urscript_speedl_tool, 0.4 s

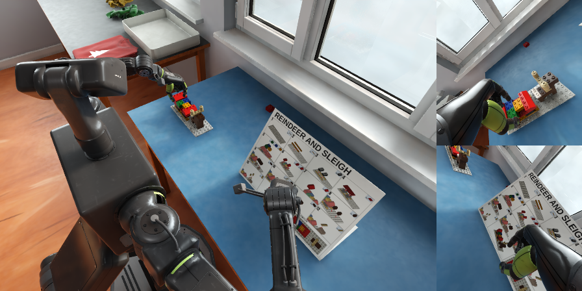R 152 730 395, 1 100 0, 36 0 93, 22, tips 15 21 124, 15 72 125, 6 43 74, -10 40 66, -21 39 60. L -197 747 947, 4 100 2, -84 4 -55, 25, tips 15 -20 125, 15 -75 126, 6 -44 75, -10 -40 66, -21 -39 60. Base. Camera 875, -2 75 66, 100 2 0

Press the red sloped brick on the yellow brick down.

speedl(in_tool([0.001, -0.001, -0.001, 0.00, 0.00, 0.00]), a=5) # right
rq_move(197) # right
set_thumb([0.000, 0.000, 0.000]) # right
set_index([0.000, 0.000, 0.000]) # right
set_middle([0.000, 0.000, 0.000]) # right
set_ring([0.000, 0.000, 0.000]) # right
set_little([0.000, 0.000, 0.000]) # right
speedl(in_tool([-0.073, 0.112, -0.075, 0.01, 0.00, 0.00]), a=5) # left
rq_move(150) # left
set_thumb([0.000, 0.005, 0.000]) # left
set_index([0.000, -0.004, 0.000]) # left
set_middle([0.000, 0.000, 0.000]) # left
set_ring([0.000, 0.000, 0.000]) # left
set_little([0.000, 0.000, 0.000]) # left
set_base([0.000, 0.000, 0.000])
